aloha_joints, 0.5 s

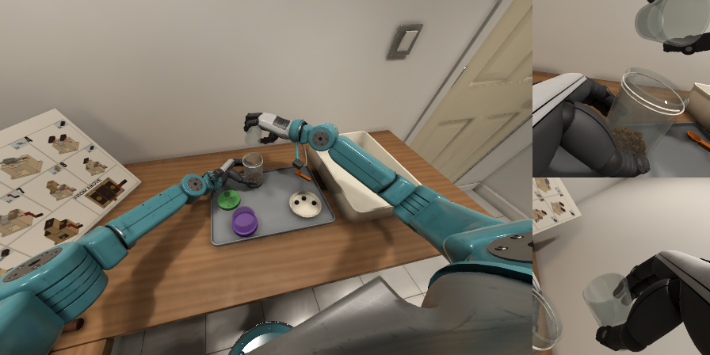R joints 37 43 -24 102 73 -26 -36, 624 -203 998, 69 30 -66, 41 58 70, 42, tips 16 16 124, 21 73 125, 4 73 125. L joints 69 2 -85 52 118 -13 15, 580 -171 867, -21 -86 -47, -97 24 0, 59, tips 15 -8 124, 21 -82 125, 4 -83 125. Torso joints 278. Base. Head -24 47. Camera 152 -33 1332, 62 -28 -73, -41 -91 0
[1.207, 0.034, -1.485, 0.909, 2.056, -0.224, 0.259, 0.61, 0.015, -0.008, 0.124, 0.021, -0.082, 0.125, 0.004, -0.083, 0.125, 0.644, 0.754, -0.427, 1.781, 1.266, -0.446, -0.627, 0.43, 0.016, 0.016, 0.124, 0.021, 0.073, 0.125, 0.004, 0.073, 0.125, 0.278, 0.000, 0.000, 0.000, -0.423, 0.825]

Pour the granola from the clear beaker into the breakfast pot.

[1.207, 0.037, -1.487, 0.914, 2.055, -0.222, 0.260, 0.46, 0.017, -0.039, 0.119, 0.021, -0.061, 0.122, 0.004, -0.071, 0.123, 0.725, 0.837, -0.363, 1.861, 1.385, -0.838, 0.029, 0.28, 0.016, 0.030, 0.122, 0.021, 0.064, 0.124, 0.004, 0.068, 0.124, 0.278, 0.000, 0.000, 0.000, -0.423, 0.825]
